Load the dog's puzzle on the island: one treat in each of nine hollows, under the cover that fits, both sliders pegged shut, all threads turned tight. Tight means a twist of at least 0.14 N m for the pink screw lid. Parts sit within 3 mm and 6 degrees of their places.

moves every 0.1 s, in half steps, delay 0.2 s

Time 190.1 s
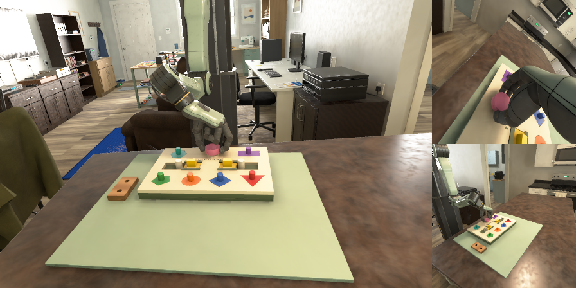C524 R491589444500600501595500469045t520523648i531587650m508587650r486552568e480553532

R498500501498580501500
R500500500498570501500
R498500501498564501500
R498500501498562501500
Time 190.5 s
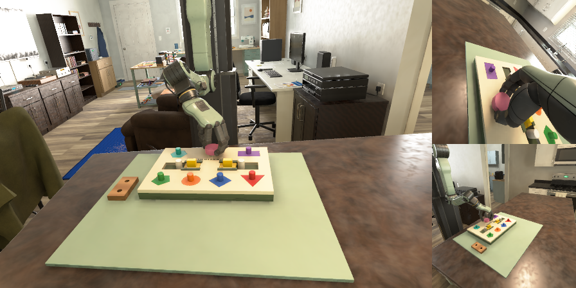C524 R491589444500600500563500423045t518523648i531587650m508587650r486552568e484554545

R498500501498558501500
R500500500500556500500
R500500500501554502500t502511498
R498500501499554503500
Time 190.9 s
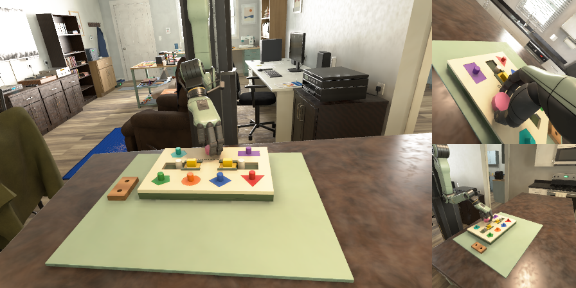C524 R491589444500600500522500402045t519523648i531587650m508587650r486552568e484553556

R499500503498556501500
R501500502500556500500
R500500500500556500500
R501500502500558500500
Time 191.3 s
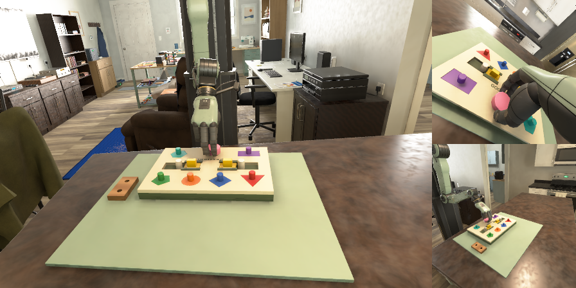C524 R490589444500600499479500402045t520524648i531588650m508587650r486552568e480552558

R501500502501564502500
R500500500503568501500
R500500500502572499500
R501500502500580500500
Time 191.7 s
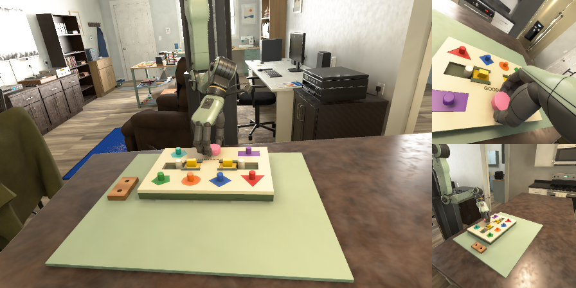C524 R491589445500600499433499426045t521524648i531588650m508587650r486552568e481553547

R503500501500576500500
R502498499503544501500
R500498500t499510499i500494499
hold
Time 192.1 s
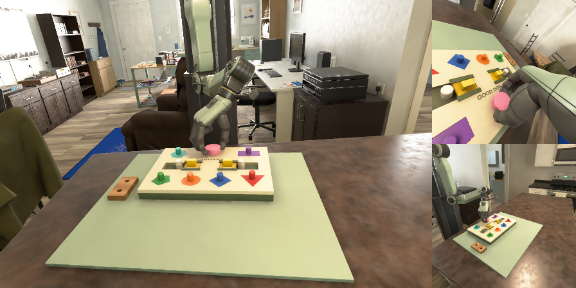C524 R491589445500600499405500468045t521524648i531588650m508587649r486552568e485553536

hold
Rt500507499i499496499m500496499
Rt500502500i499499500m500499500
R501500502500498500500t500499500i500501500m500501500
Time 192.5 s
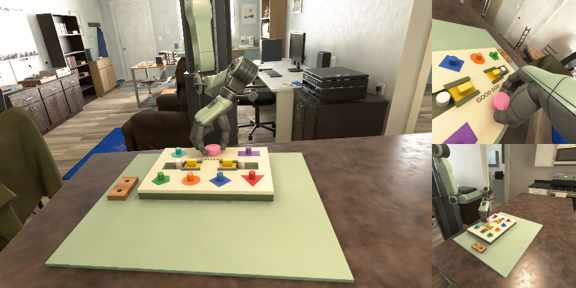C524 R491589445500600500404500473045t520523649i532588650m508587650r486552568e486553533

R501500502500490500500
R500500500500460500500t500499500i500501500m500501500
R499500498499428498500t500499500i500501500m500501500
R498500501499418498500t500496500i500504500m500504500
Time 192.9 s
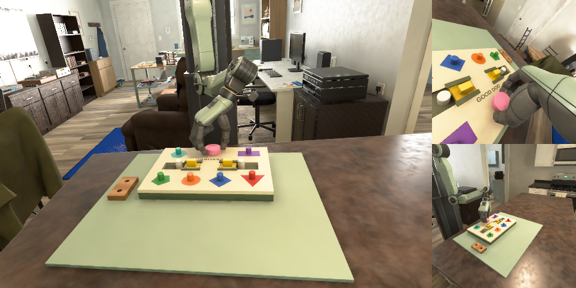C524 R491589445500600500405500470048t520522649i531589650m508589650r486552568e486553534

R498498501499424498500t500495500i500504500m500505500
R500500500497430499500t499497500r500499503
R500500500497434499500r500499506
R500500500498440501500r500499506
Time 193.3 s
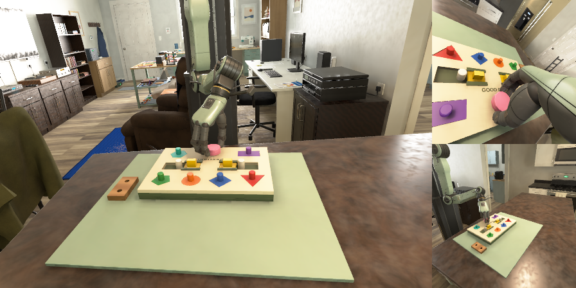C524 R491589445500600501440501420056t520518649i531593650m508593650r486552568e480553552

R499500498498446501500r501499506
R499500498499446498500r501498505
R498500501499446498500r501498505
R500500500499446498500
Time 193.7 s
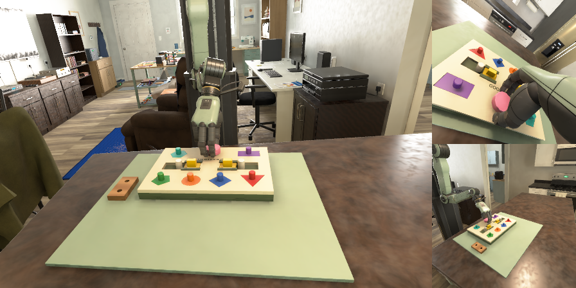C524 R491589444499600500481500402057t520518649i531593650m508594650r486550575e481552558

R499500498500446500500
R499500498500446500500
R500500500500442500500
R500500500502440499500
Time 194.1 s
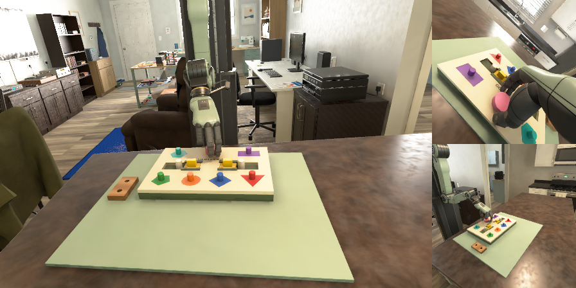C524 R491589444500600500518500402057t520518649i531594650m508594650r487549579e483553557

R499500498502438499500
R499500498500430500500
R502500499500422500500
R502500499502416499500
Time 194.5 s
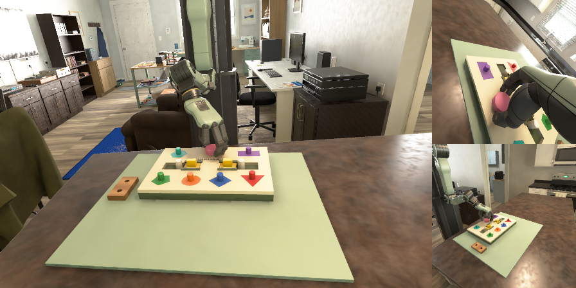C524 R491589444500600500565500424057t520518649i531594650m508594650r487549579e483554544

R499500498503410501500
R499500498503416501500
R500498500503452501500
R500500500503486501500
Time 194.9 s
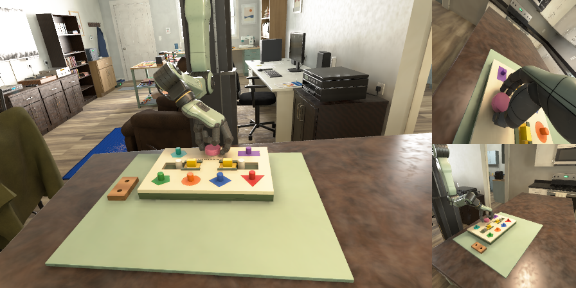C524 R491589444500600499596500471057t520518649i531594650m508594650r487549579e480553529

R501500502
hold
hold
Rt500501500i499499500m500499500
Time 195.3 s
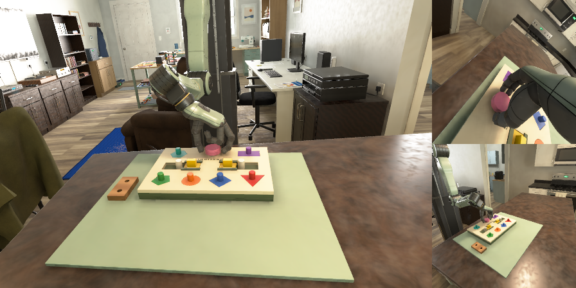C524 R491589444500600500600500492057t520518649i531594650m508594650r487549579e478552523

R500500500500502500500t500504500i499496500m500496500
R501500502t500505500i500495500m500495500
R501500502500504500500t500505500i500495500m500495500
Rt500504500i500495500m500495500
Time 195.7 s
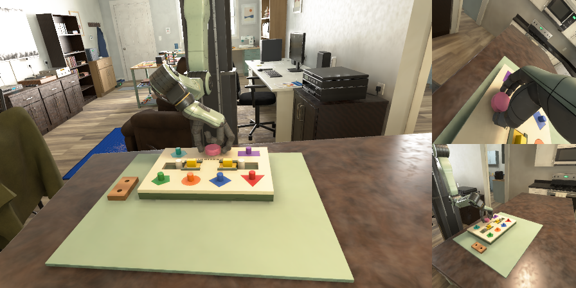C524 R491589444500600500600500491055t520519649i531592650m508593650r487549579e478552523

R500500500500504500500t500499500i500495500m500495500
R500500500500508500500t501500500i500499500m500499500
R500500500500516500500t501505499i500498499m500499499
R498502501500546500500t501511498i499497499m500497498r500500497
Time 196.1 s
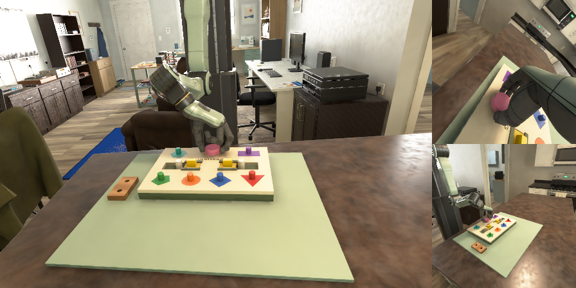C524 R491589444500600500599500489047t519521649i531588650m508588650r487549579e479552524

R498502501500578500500t501513498i499495499m500495498r500500496
R498500501500586500500m500496499
R499500503498582501500i499494499m500495499r500500497
R501500502498576501500r500500497
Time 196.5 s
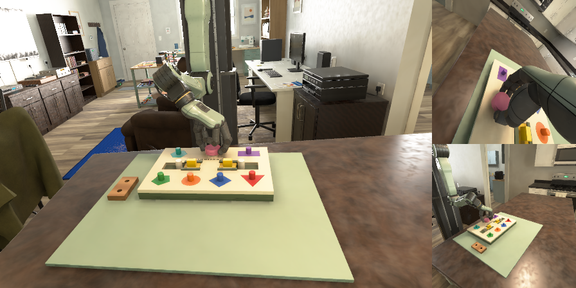C524 R491589444500600501586500449045t519523648i531588650m508587649r487549576e482554538

R500500500498568501500r500500497
R498500501498562501500r500500497
R499500503498560501500r500501497
R501500502498558501500
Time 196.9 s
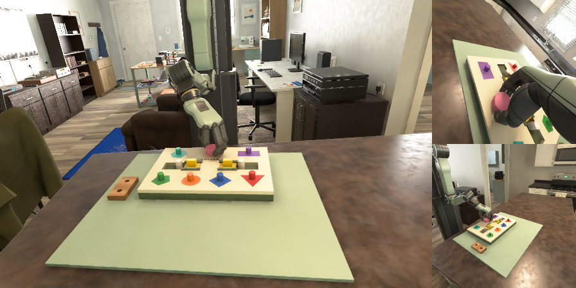C524 R491589444500600501551500414045t519523648i531588650m508587649r487549573e484553549

R501500502498556501500r499501497
R501500502498556501500
R500500500500556500500
R500500500501556502500r500502499
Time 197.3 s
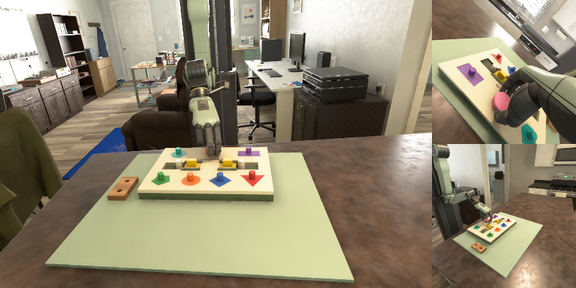C524 R490589444500600500504500400045t519523648i531588650m508587649r486550569e482552558

R501500502501556502500
R501500502500556500500
R501500502500558500500
R501500502500564500500
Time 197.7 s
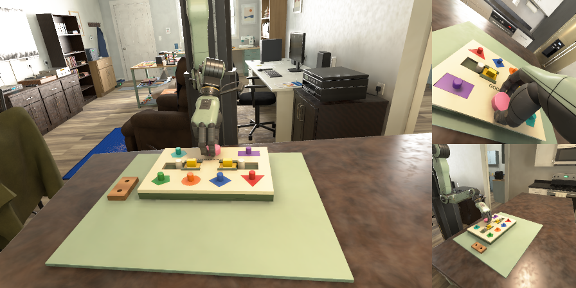C524 R491589444500600500466500406045t519523648i531588650m508587649r486551568e480553556

R501500502501568502500
R501500502501576502500
R501500502502582499500
R500498500502570499500
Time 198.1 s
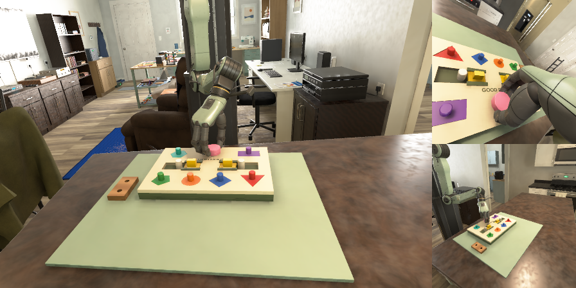C524 R491589445500600499422500438045t520523648i531588650m508587649r486552568e482554543

R500498500501536502500
hold
R501498502
hold
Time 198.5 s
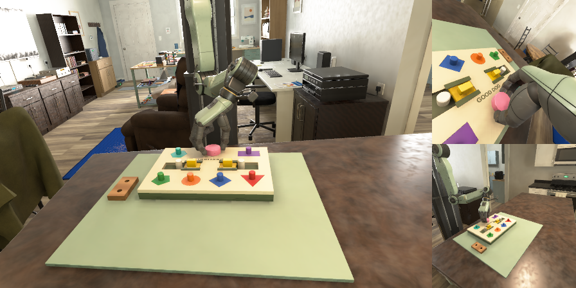C524 R491589445500600500403499474045t519523648i531588650m508587649r486552568e486553534

Rt500506499i500496499m500497499
Rt500501500i500499500m500499500
R500498500500498500500t500499500i500501500m500501500
hold
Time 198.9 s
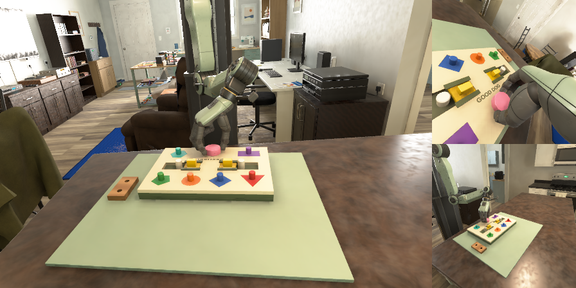C524 R491589445500600500404500474045t520523648i531588650m508587650r486552568e486553534

R500500500500480500500t500499500i500501500m500501500
R500500500502444499500t500499500i500501500m500501500
R498500501499420498500t500496500i500504500m500504500
R498500501499420498500m500505500
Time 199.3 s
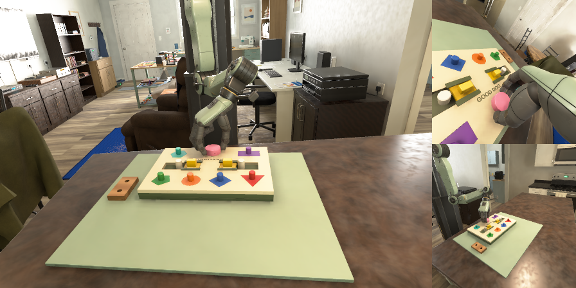C524 R491589445500600500406500467049t520522648i531590650m508589650r486552568e485553535

R498500501500428500500r500499501
R500500500497432499500t500499500r500498506
R502500499497438499500
R500500500497444499500r500499507
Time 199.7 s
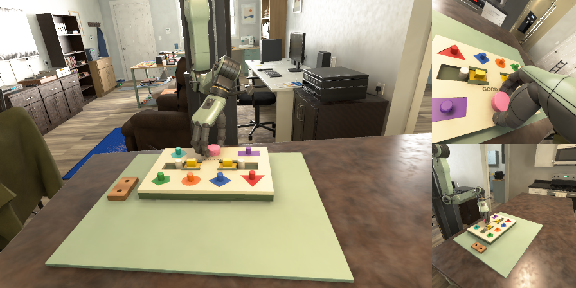C524 R490589445500600501439501421056t520518648i531593650m508594650r486552568e480553550

R498500501499446498500r500499506
R497500499499446498500r500499505
R499500498499446498500r500499504
R499500498500446500500
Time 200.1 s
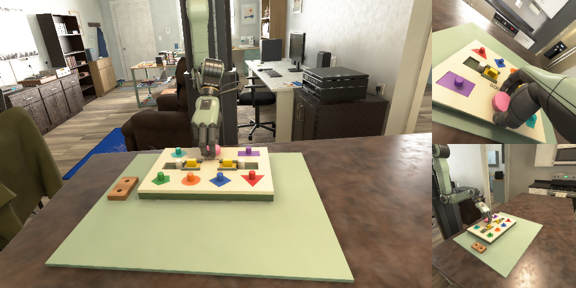C524 R491589445500600500485500401057t519518648i531594650m508594650r486549577e481552558

R500500500500446500500
R500500500500444500500
R499500498500442500500
R499500498500438500500
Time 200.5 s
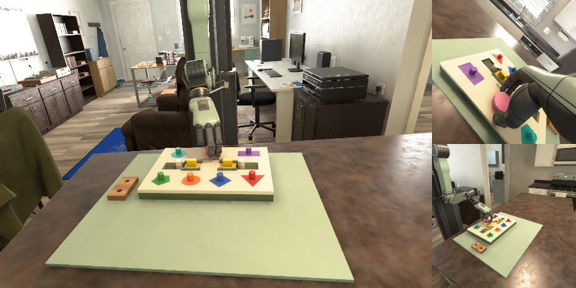C524 R491589444500600500521500402057t519518648i531594650m508594650r486548580e483553556

R501500497502434499500
R502500499502428499500
R500500500502420499500
R500500500502412499500
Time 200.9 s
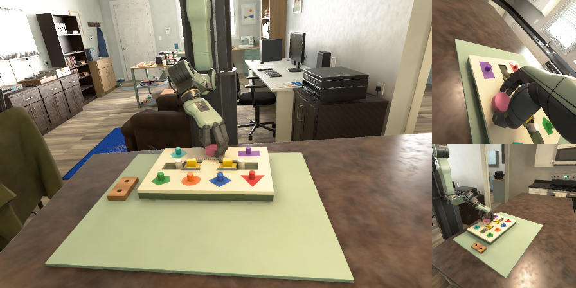C524 R491589444500600500569500428057t519518648i531594650m508594650r486548580e483554542

R500500500503406501500
R499500498503430501500
R499498498502468499500
hold
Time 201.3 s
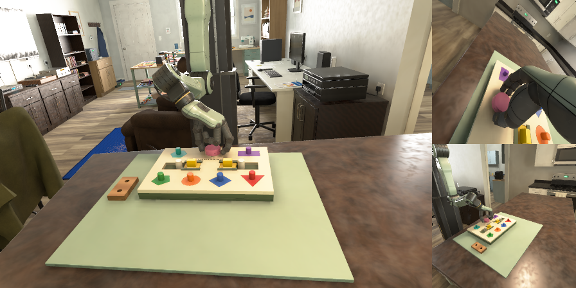C524 R491589444500600499598500478057t519518648i531594650m508594650r486548580e479553527

R502500503
hold
Rt500504500i500496500m500496500
R499500498501502502500t500505500i500495500m500495500
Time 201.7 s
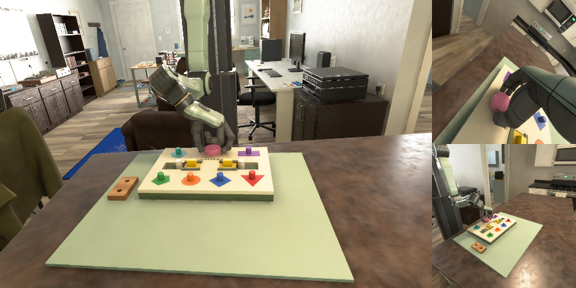C524 R491589444501600499600499492057t519518648i531594650m508594650r486548580e478552523

R500500500501504502500t500505500m500495500
Rt500504500i500495500m500495500
R501500502500504500500t500499500i500495500m500495500
R500500500500504500500i499500500m500495500
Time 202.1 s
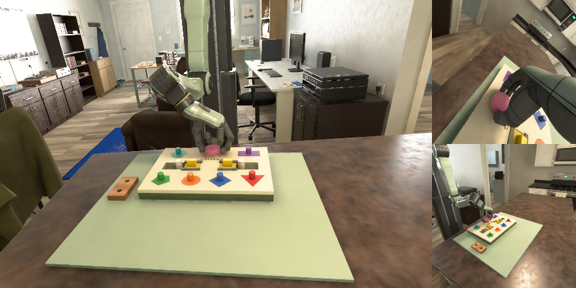C524 R491589444500600500600500491049t519521649i531589650m508589650r486548580e478552523

R500500500500506500500t501504500i499499500m500499500
R497500499500508500500t501509499i499498499m500498499r500500497
R498500501500532500500t501514498i500494499m500496498r500500496
R498502501500568500500t501512498
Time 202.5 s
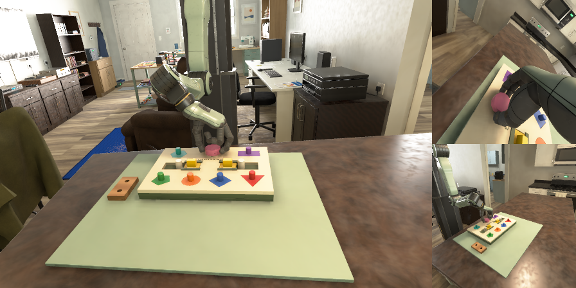C524 R491589444500600500599500488048t519520649i531588650m508587650r486548580e479552524

R498500501498586501500t501512498i500493499m500494498r500500496
R501500502498586501500
R501500502498580501500i499493499r500500497
R498500501498570501500r500501497
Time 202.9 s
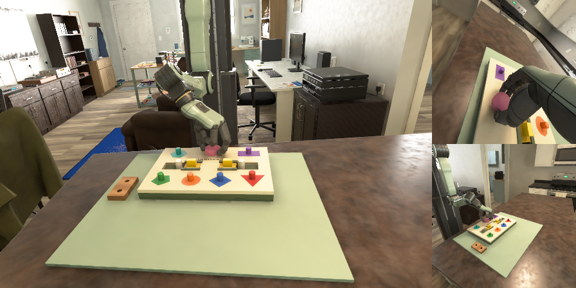C524 R490589444500600501585500447045t519523648i531588650m508587650r486548575e481553536

R498500501498564501500
R501500502498562501500t502511499r500501497
R501500502498558501500
R498500501498556501500t503511499r500501497
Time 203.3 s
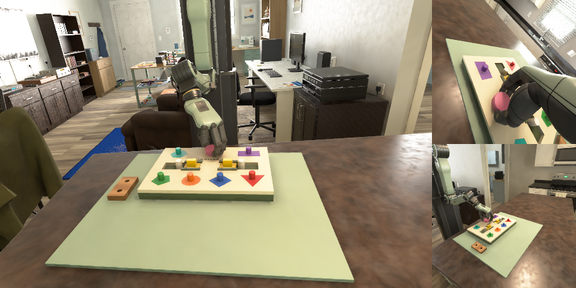C524 R490589444500600500539500408045t519523648i531587650m508587649r486549571e484553554

R499500503500556500500
R501500502500554500500
R501500502499554503500r500502499
R501500502499554503500
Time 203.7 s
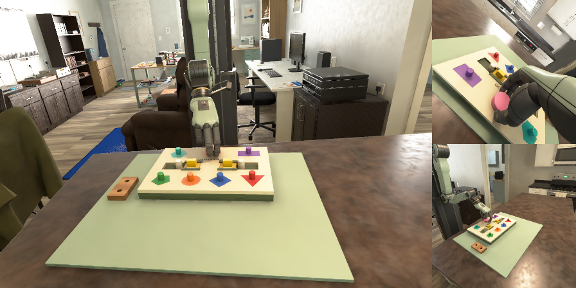C524 R490589444501600500497500400045t520523649i531588650m508587650r486550568e482552558

R501500502500554500500
R501500502500556500500
R501500502500562500500
R501500502500568500500
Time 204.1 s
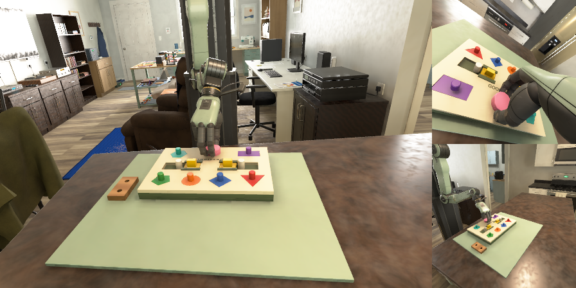C524 R490589444500600500461500408045t520523649i531588650m508587650r486552567e480553556

R502500499503572501500
R502500499503578501500
R503500501501580502500
R503500501501554502500t500511498m500495499
